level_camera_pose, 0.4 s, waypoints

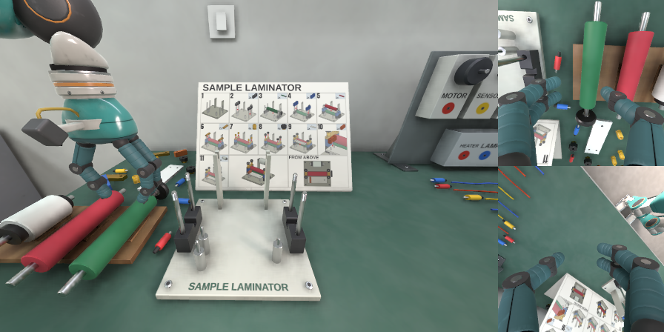R 380 34 184, -1 100 2, -70 0 -71, 45, tips 0 -32 146, 12 30 146, -12 30 146. L -211 163 240, 1 100 -2, -100 1 2, 54, tips 0 36 145, 12 -35 146, -12 -35 146. Base. Head 0 26. Camera 267, 0 44 90, 100 0 0
R595509296499600502430500429045t500500500i500500500m500500500 L447541310501600498400501502054t500500500i500500500m500500500 B500500500 E500500

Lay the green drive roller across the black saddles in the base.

L443546310500600498400500503055
